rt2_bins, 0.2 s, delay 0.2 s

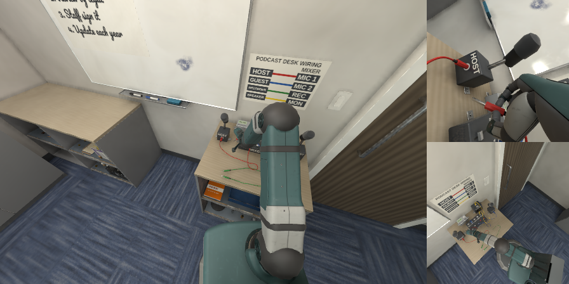R 693 -20 94, 39 -28 -88, 90 34 29, 2, tips 17 34 106, 19 57 108, 6 45 63. Base. Camera 19 172 790, 67 -1 -74, -2 -100 0

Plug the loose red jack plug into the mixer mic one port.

0 140 117 134 102 125 140 255 128 128 128 128 128 128 128 128 128 128 128 128
